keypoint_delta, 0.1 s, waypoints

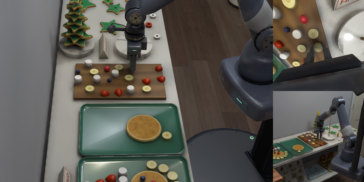R 42 1045 1283, 1 100 0, -1 0 100, 29. Base. Camera 1081, 4 68 74, 100 -5 0

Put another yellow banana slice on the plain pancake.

R503487498498499505497500496
